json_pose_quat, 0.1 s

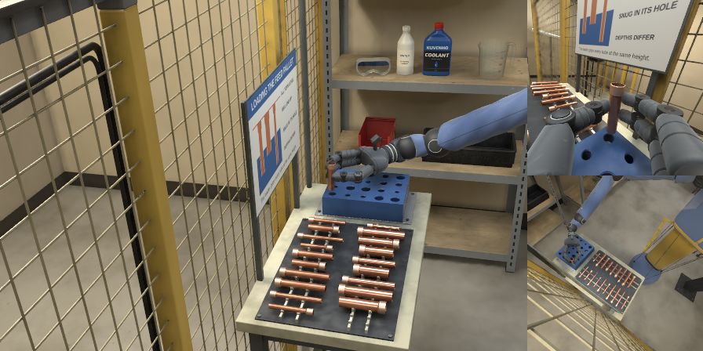R 915 -416 132, 53 85 -7, 85 -52 12, 13, tips 0 -19 176, 15 18 177, -15 15 178. Base. Camera 140 1022 976, 52 -72 -46, -83 -55 -7
{"arm": {"position": [0.915, -0.416, 0.132], "rotation": [0.295, -0.616, -0.393, -0.615], "gripper": 0.013, "thumb": [0.000, -0.019, 0.176], "index": [0.015, 0.018, 0.177], "middle": [-0.015, 0.015, 0.178]}, "base": [0.000, 0.000, 0.000]}

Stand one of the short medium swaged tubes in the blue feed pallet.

{"arm": {"position": [0.915, -0.417, 0.126], "rotation": [0.306, -0.624, -0.383, -0.608], "gripper": 0.000, "thumb": [0.000, 0.001, 0.168], "index": [0.015, 0.002, 0.171], "middle": [-0.015, -0.001, 0.171]}}
